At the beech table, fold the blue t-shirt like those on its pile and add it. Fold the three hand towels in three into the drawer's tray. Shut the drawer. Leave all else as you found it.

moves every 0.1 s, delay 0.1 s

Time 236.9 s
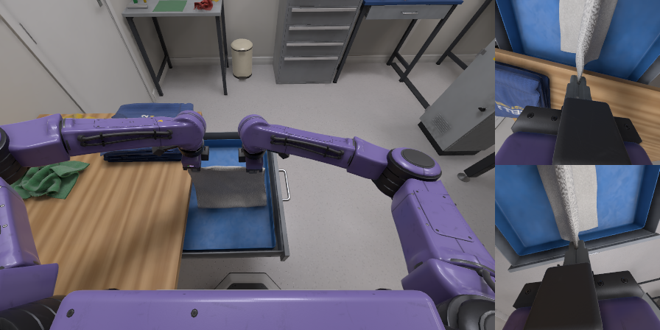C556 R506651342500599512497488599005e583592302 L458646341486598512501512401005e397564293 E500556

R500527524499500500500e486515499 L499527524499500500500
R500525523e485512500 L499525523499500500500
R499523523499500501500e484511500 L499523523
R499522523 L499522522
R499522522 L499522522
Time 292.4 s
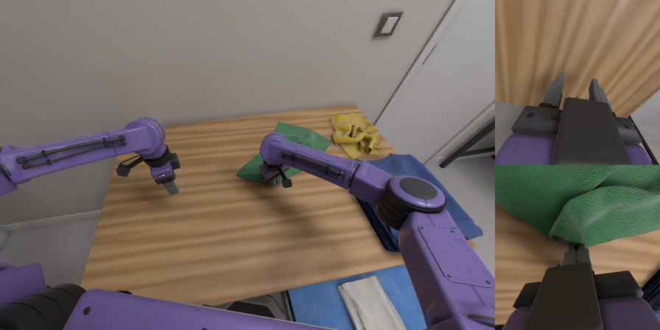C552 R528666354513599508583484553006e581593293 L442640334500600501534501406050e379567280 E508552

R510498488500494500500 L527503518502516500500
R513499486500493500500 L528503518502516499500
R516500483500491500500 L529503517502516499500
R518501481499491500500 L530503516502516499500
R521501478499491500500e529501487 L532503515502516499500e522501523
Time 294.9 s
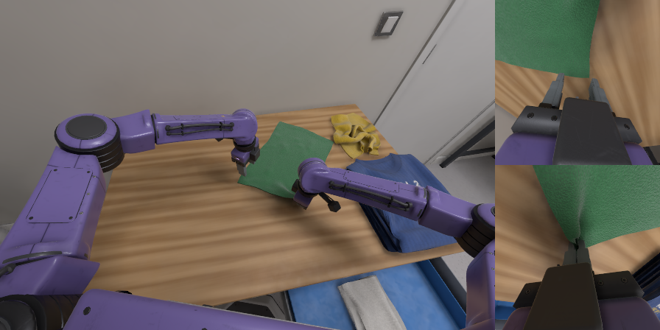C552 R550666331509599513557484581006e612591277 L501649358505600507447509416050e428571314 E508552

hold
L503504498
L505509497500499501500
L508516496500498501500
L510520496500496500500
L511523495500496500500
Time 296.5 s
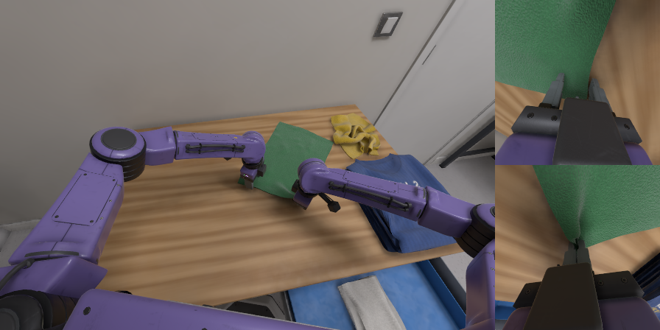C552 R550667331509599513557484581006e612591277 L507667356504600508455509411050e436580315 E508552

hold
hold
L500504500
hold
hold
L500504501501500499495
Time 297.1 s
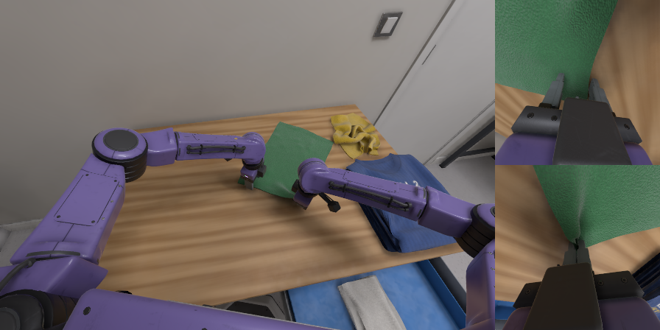C552 R550666331509599513557484581006e612591277 L507668356503600508455509411050e437581315 E508552

L501504502501500498489
L502504504502500498500
L502504505503500498493
L502504505503500498500
R500500501 L502504505503500498494
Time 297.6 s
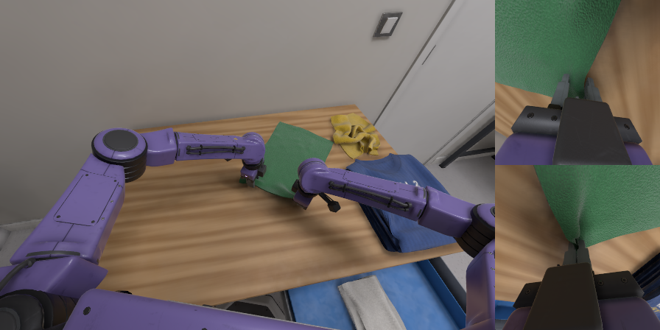C552 R550666332509599513557484581006e612591277 L507668357505599510455511412032e437581316 E508552

L502504505503500498500
L501504505503500499494
L501504505502500499500
L502503505501500499494
L502503505
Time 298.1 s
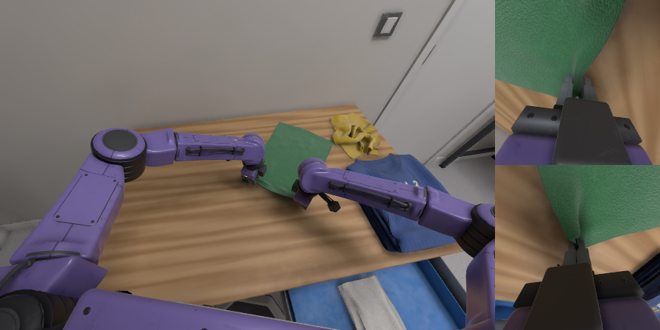C552 R550666332509599513557484581006e612591277 L508668358507599513455515412021e436581316 E508552

L502503505500500499493
L502503504
L502504504500500500494
hold
L501504503
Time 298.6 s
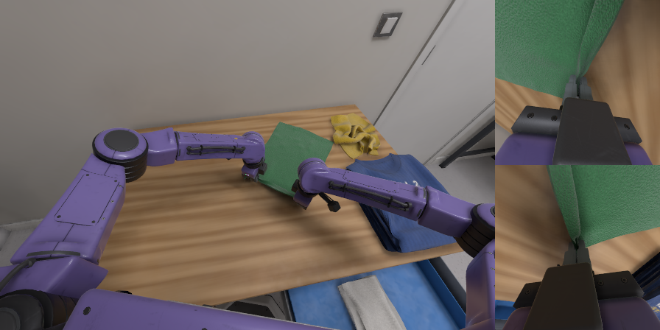C552 R550666332509599513557484581006e612591277 L509668360508599514455516412008e437581316 E508552

hold
hold
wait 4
R501498501 L500502501
R501496501 L500499501500501500500
R502493502500499500500 L500495501
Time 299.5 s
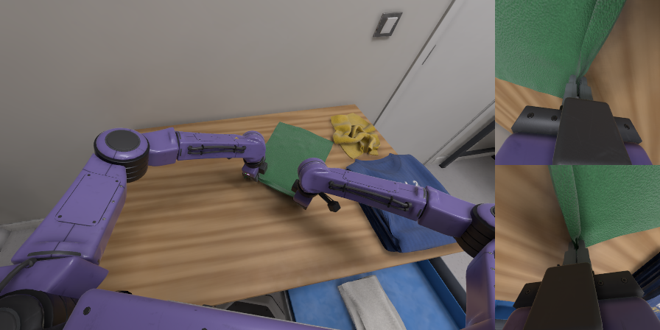C552 R550666332509599513557484581006e612591277 L509668361507599514455516412008e437581316 E508552

R502491502 L500492501500502500500
R503489502500498500500e503497498 L500488500
R503487502e503497498 L500484500500502500500
R503484502500498500500e503496498 L500480500500502500500
R503481502500498499500 L500478500500502500490
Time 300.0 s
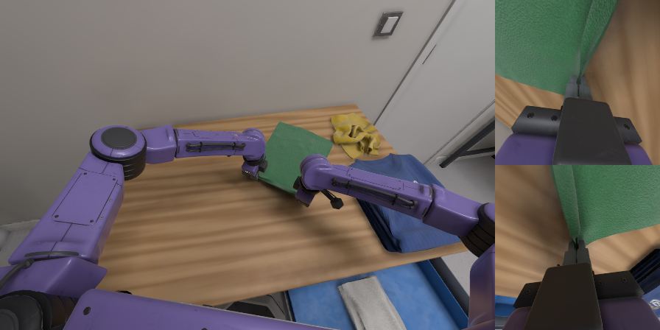C552 R551662332508599513556484582006e613589276 L509664360508599514454516413006e436579315 E508552

R503477503500497499500 L499475500500502500500e495490500
R504475503 L499472500500502500500e492489499
R503471503499497500500 L499468499500503501500
R502468503499497500500 L499464500500503500500
R501464503500496500500 L499461500500501500500
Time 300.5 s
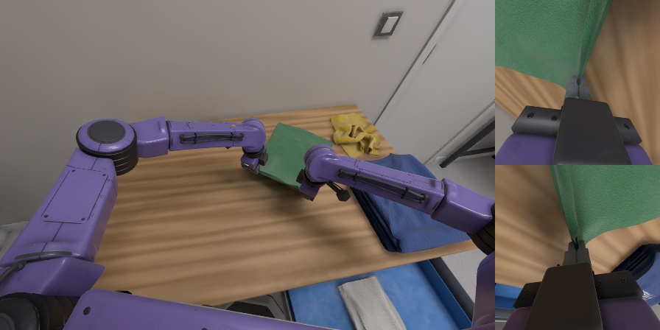C552 R553653333509599514553484583006e614585276 L509654360508599514451516414005e434574315 E508552

R500460503500495500500e503484499 L498458499500498500500
R499456504501494500500e501483500 L497455498500496500500
R499452504501494499500e501482500 L496451496501495500500e491475495
R499449504501494499500e500478501 L495448495501495500500e490474494
R498446504501494499500e498476501 L494446494501494500500e490475493
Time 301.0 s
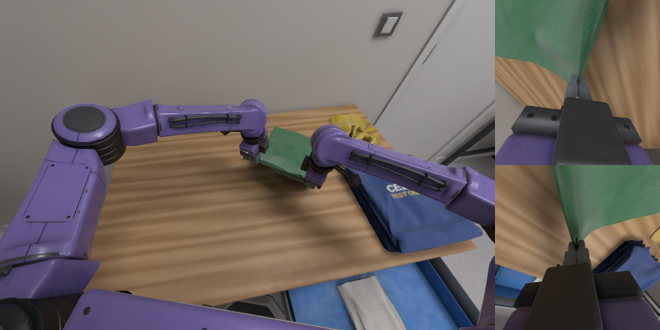C552 R553638335507599515547484587006e615579275 L508637360508599515453517413005e431565314 E508552

R498444505501494499500e498475501 L493443494501494500500
R498443505501494499500e497474501 L492443493500494500500
R498444504500494499500e496475501 L492444492500494500500
R498445503500494500500 L492446492500494500500
R498448502500494499500 L492449492501494500500
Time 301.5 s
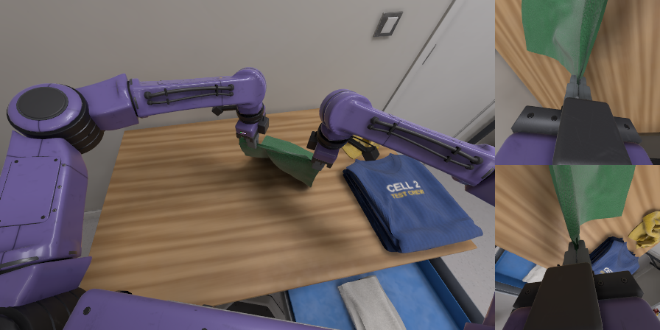C552 R552615337507598517540482590006e614569276 L505615357507598517460518410005e427554310 E508552

R498450501501494499500 L492451492501494499500
R497453500501494499500 L492454491501494500500
R497456499501495500500e494480499 L492456491500495500500e495480489
R497458499500495500500e493482500 L492458491500495500500
R497459499500495500500e493483500 L492458491500495500500
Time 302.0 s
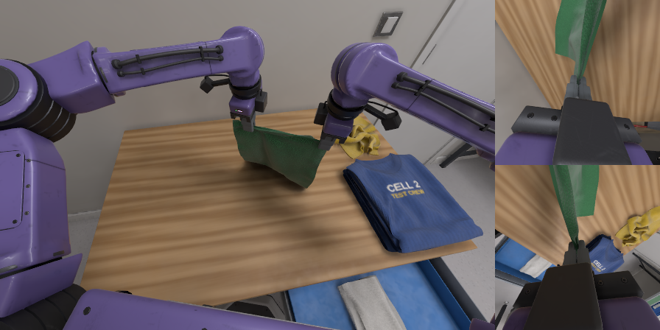C552 R551595337506598518532481593006e612558276 L502595354506598519467520408005e424543305 E508552

R496460498500495500500 L491459490500495500500
R494460497501495500500 L491460490500495500500
R494461496501496500500 L491461488500495500500
R493461496500496499500 L491462488500495500500
R493463496500495499500e489481499 L490462487500495500500
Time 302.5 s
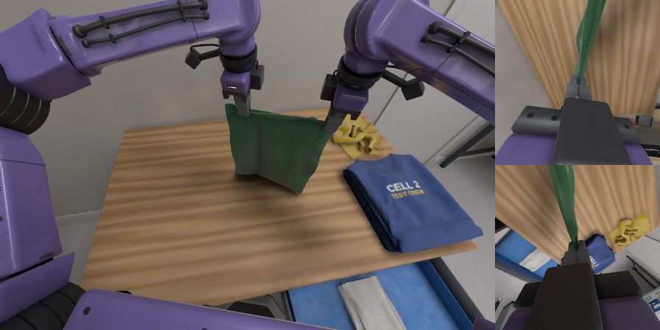C552 R549579336505598519526480594006e609550275 L499579350506598519473520406005e422536300 E508552

R492464495500495500500e489482499 L490464488500495500500
R492467495500495500500e490484498 L490466488500495500500
R492468494501496500500e490483497 L491469488501496500500
R493472494500496500500e490485497 L492472487501496500500
R493474494e491486497 L492475488500496500500
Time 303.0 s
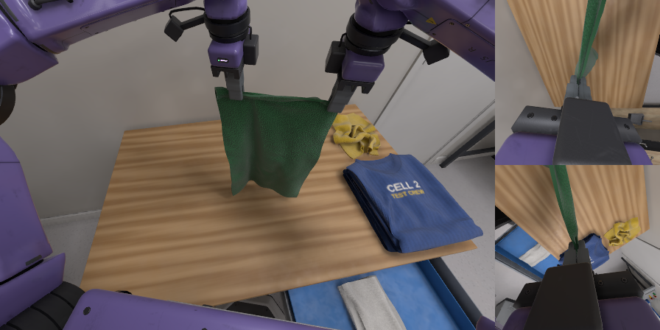C552 R546565335504598520521480596006e604543275 L495565345505598520479520404005e421529294 E508552

R493478495500497500500 L492478489500496500500
R493481495500497499500 L493480491
R494483496501497499500 L494483492500497500500
R495485496500497500500 L495485492500497500500
R496487496 L495488493
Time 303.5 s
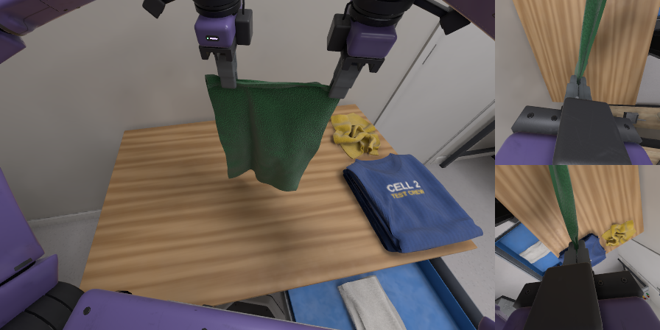C552 R543556332504598520516480597006e600537274 L492556341504598520483521404005e420525290 E508552

R497490496500498500500 L496490494500498500500e499497496
L497493496e499499499
R499497499
hold
hold
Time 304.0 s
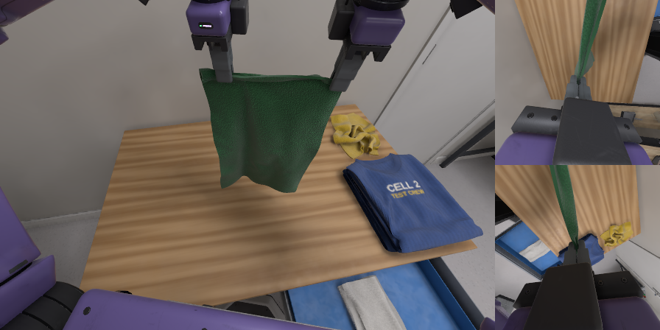C552 R542552331503598520514479597006e599535273 L491552339504598521485521403005e419524288 E508552

hold
hold
hold
hold
E497501
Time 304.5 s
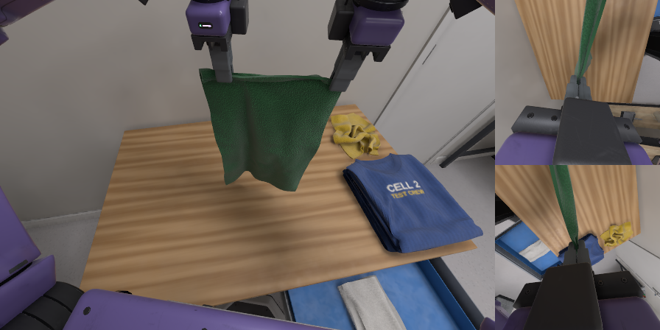C552 R542552331503598520514479597006e599535273 L491552339503598520485521403005e419524288 E508552

E484508
E469515
E464518
hold
hold
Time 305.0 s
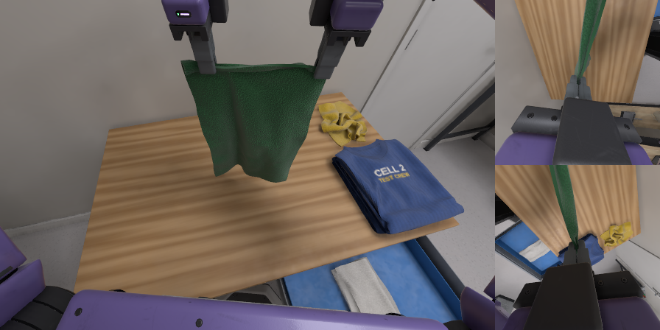C555 R533551335501598521505479598006e595534282 L481551338502598521494521402005e414523281 E503555

hold
hold
hold
hold
hold
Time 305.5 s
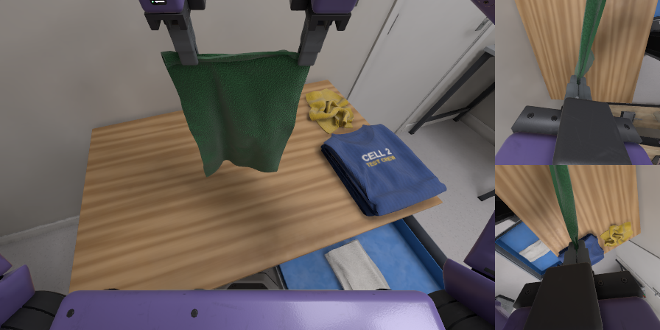C556 R527551337500598521501479598006e592534287 L476550337501598521499521402005e412522277 E500556

hold
hold
hold
hold
hold
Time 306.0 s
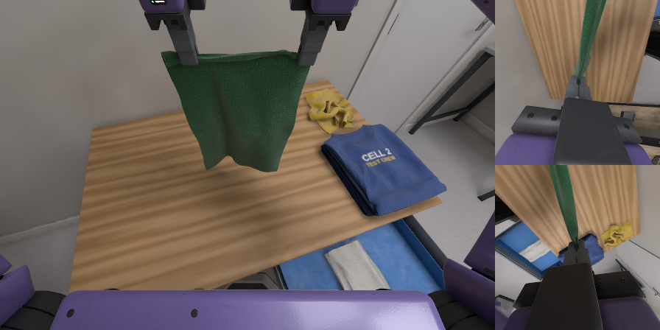C556 R527551337500598521501479598006e592534287 L476550337501598521499521402005e412522277 E500556

hold
hold
hold
hold
hold
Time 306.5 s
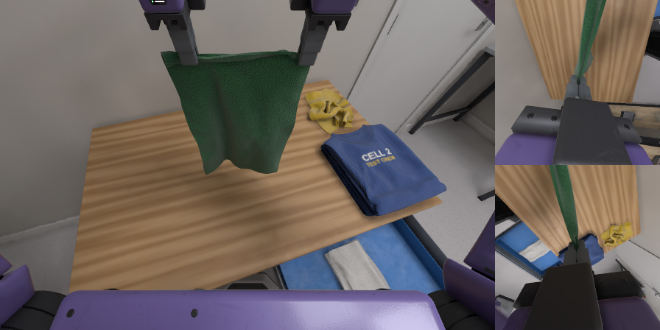C556 R527551337500598521501479598006e592534287 L476550337501598521499521402005e412522277 E500556

hold
hold
hold
hold
hold
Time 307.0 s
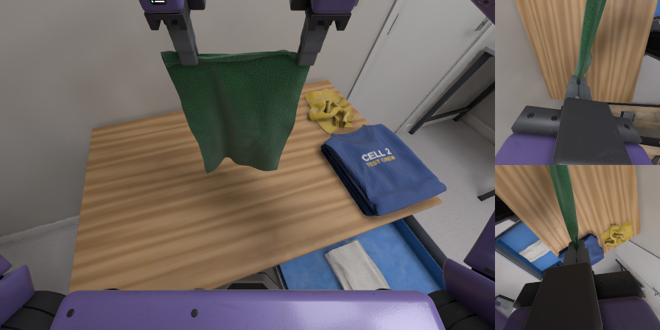C556 R527551337500598521501479598006e592534287 L476550337501598521499521402005e412522277 E500556

hold
B500500499
B500500494
B500500486
B500500476
